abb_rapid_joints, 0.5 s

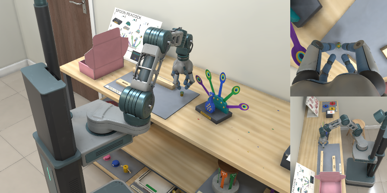R joints 58 -82 33 86 2 59 -79, 566 32 80, 5 0 -100, -18 98 0, 34, tips 0 -27 157, 26 0 157, 0 26 157, -26 0 158. Torso joints 571. Base. Camera -448 -992 973, 50 66 -56, 80 -60 -1
MoveAbsJ [58.4,-81.6,32.6,85.7,1.7,59.0,-78.7], vmax, fine, tool0;
g_MoveTo 33.7;
Set_thumb [0.0,-26.7,157.4];
Set_index [26.1,0.0,157.3];
Set_middle [0.0,26.0,157.3];
Set_ring [-25.9,0.0,157.5];
Set_torso [571.2];
Set_base [0.0,0.0,0.0];

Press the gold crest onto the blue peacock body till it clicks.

MoveAbsJ [58.4,-81.7,36.1,87.3,1.5,53.7,-78.4], vmax, fine, tool0;
g_MoveTo 34.0;
Set_thumb [0.0,-26.7,157.0];
Set_index [26.0,0.0,157.3];
Set_middle [0.0,26.1,157.6];
Set_ring [-26.2,0.0,157.7];
